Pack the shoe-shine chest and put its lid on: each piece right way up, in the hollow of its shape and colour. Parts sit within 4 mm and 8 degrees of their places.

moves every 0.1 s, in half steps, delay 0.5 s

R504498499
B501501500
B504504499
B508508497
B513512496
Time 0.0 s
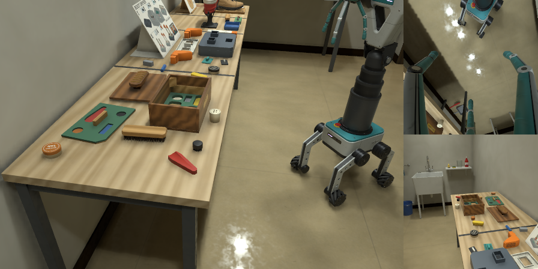C534 R646599589500600500542500409175t500404700i583548700m417548700e618538675

R503500495 B517515495
B521519494
B525523493
B529526492
B533529490
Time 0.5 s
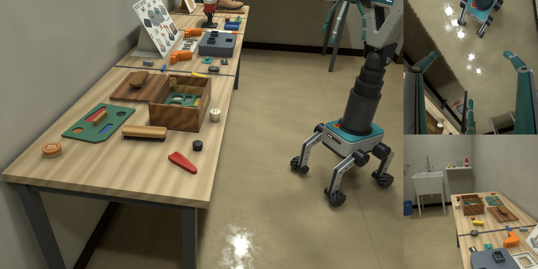C534 R644599587500600500541500409175t500404700i583548700m417548700e617538673

B537532489
B540536489
B543538488
B545541487
B548543486
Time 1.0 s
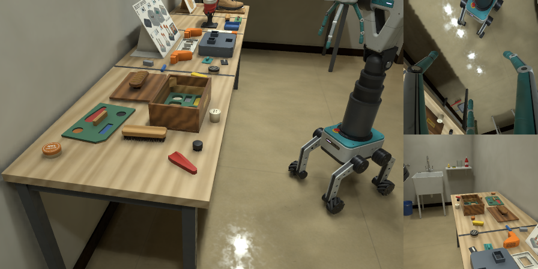C534 R636599573500600500539500408175t500404700i583548700m417548700e611538661

B551545485
B553546485
B554548485
B555550484
B557551483
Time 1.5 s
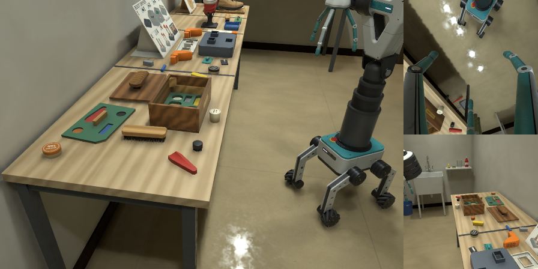C534 R620599551500600500535500406175t500404700i583548700m417548700e600538641

B558551483
B558551484
B558551484
B558551483
B557550483
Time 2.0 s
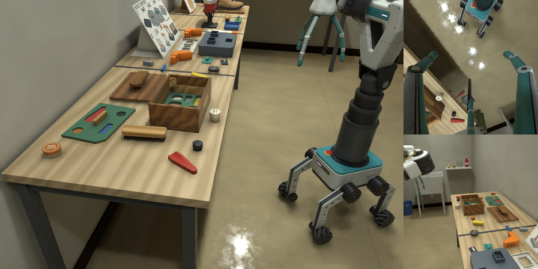C534 R598599524500600500530500404175t500404700i583548700m417548700e583538615

B556550484
B555549484
B553547485
B551545485
B549544486
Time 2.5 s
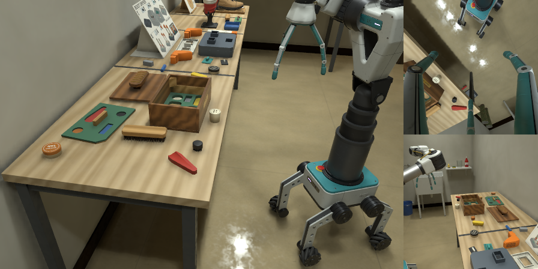C534 R572599495500600500524500403175t500404700i583548700m417548700e563538588

B547542486
B544539487
B541536488
B538534490
B534531491
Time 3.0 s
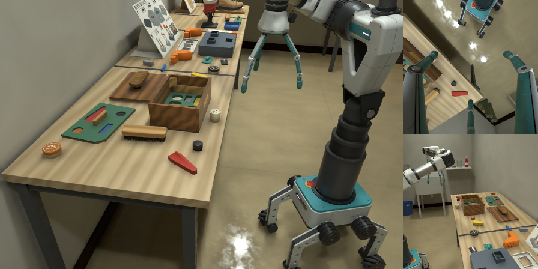C534 R547599471500600500518500402175t500404700i583548700m417548700e543538564

B530527491
B527524492
B523521493
B519517495
B514513496
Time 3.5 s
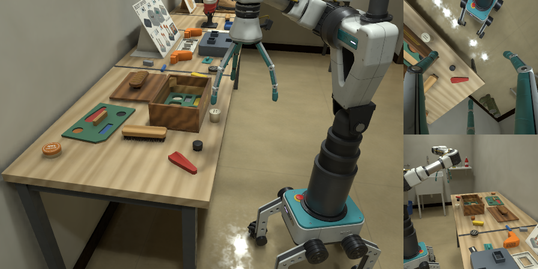C534 R527599453500600500514500401175t500404700i583548700m417548700e526538546

B510509497
B506505498
hold
hold
hold
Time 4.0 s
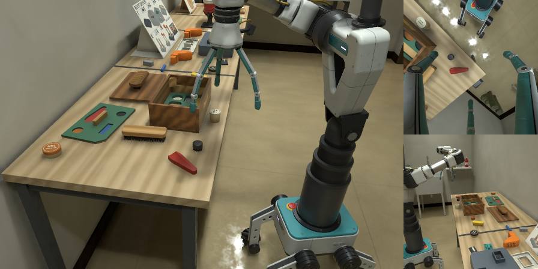C534 R515599442500600500511500401175t500404700i583548700m417548700e516538535

hold
hold
hold
R507484509500502500500t500501500i499499500m501499500
R510470526500506500500t500507500i494497500m506497500
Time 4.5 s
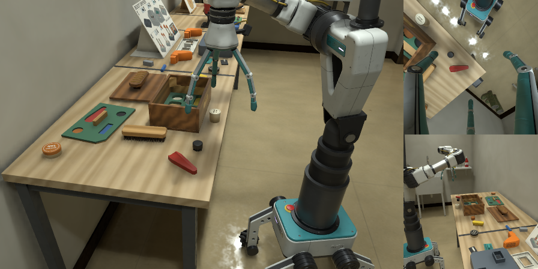C534 R513599441500600500511500401175t500404700i583548700m417548700e513538532

R513464561500514500500t500512500i490494500m510494500
R514472594500522500500t500511500i490495500m510495500
R511492620500528500500t500511500i491495500m509495500e515494620
R508506633500532500500t500511500i491495500m509494500
R506518638502534499500t500511500i491494500m509494500
R506526640502536499500t500511500i491494500m509494500
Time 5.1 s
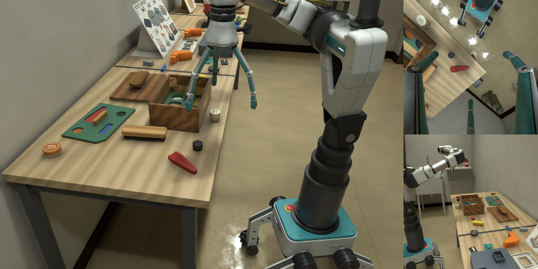C534 R513597443500600500510500401174t500406700i581547700m419547700e514537534

R506532638502538499500t500511500i491494500m510495500
R505536636502540499500t500511500i490495500m510495500
R505536636502540499500t500511500i490495500m510495500e558532633
R503536636502540499500t500511500i490495500m510494500
R503536636502540499500t500511500i490494500m510494500
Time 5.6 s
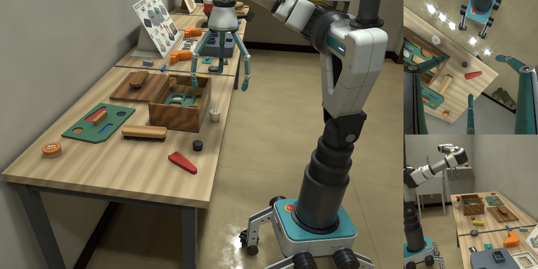C534 R515595466500600499491499400136t500426700i565537700m435537700e517536558

R503536636502542499500t500512500i490494500m510494500
R503536634502542499500t500511500i490494500m510494500
R505536636502544499500t500505499i494496499m506496499
R505536636502542499500t500518496i477486495m524486495e605552601
R505536636502542499500t500501500i498499500m502499500e611552593
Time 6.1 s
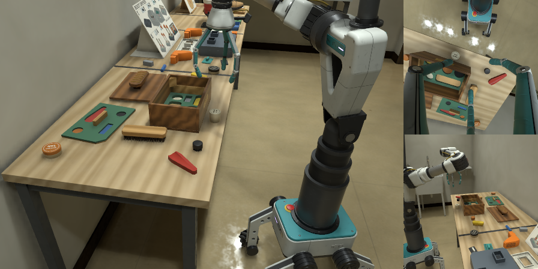C534 R515603496500600499463499407100t500444700i550529700m451529700e527543586

R503536636502542499500
R503536636502542499500
R503536636502542499500
R503536636502542501500
R503534636502540501500
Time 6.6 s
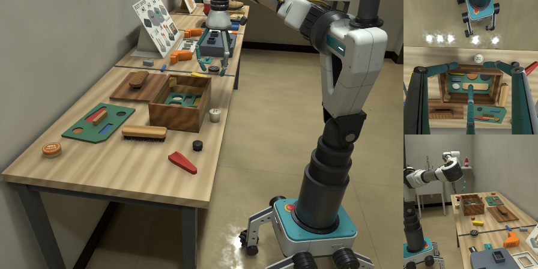C534 R515611525500600499437499422063t500461698i533519698m467518698e546553610

R505536636502540501500
R503536636502538501500
R503536636502538499500
R503536636502536499500
R505536636502536499500
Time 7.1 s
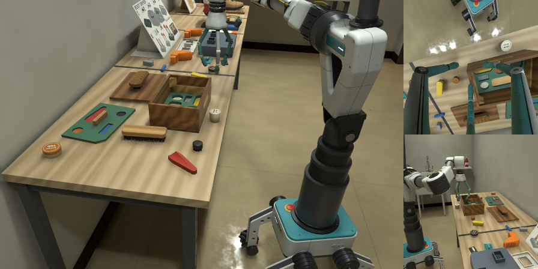C534 R515619553500600499417500445069t500459700i535520700m465520700e569565625

R505538636502534501500e575524508
R505538636502530501500e568522504
R504540634502520501500e557520503
R505540629502512501500e544516502
R508538616
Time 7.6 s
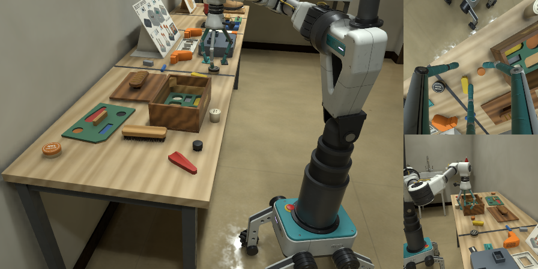C534 R515627582500600499405500470069t500459700i535521700m465520700e591573631

R507536600
R509532574
R510528549
R507518525
R505508509
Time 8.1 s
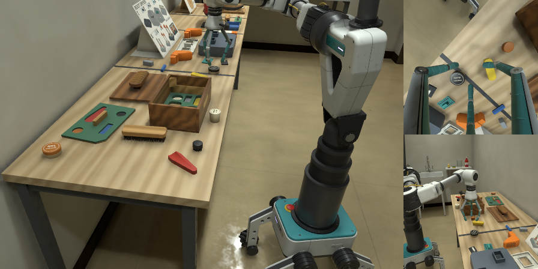C534 R515635611500600499401500488069t500459700i535521700m465520700e604577631

hold
hold
hold
hold
hold
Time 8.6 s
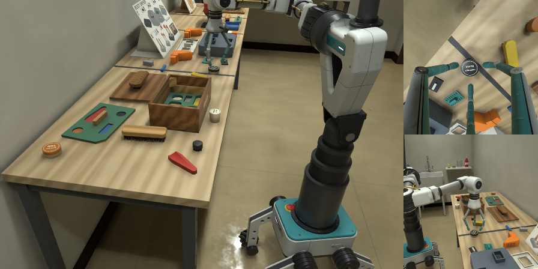C534 R517643626500600500401500489069t500459700i535521700m465520700e609578631

R503494497
hold
R503494495
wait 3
R503510497
R503524497
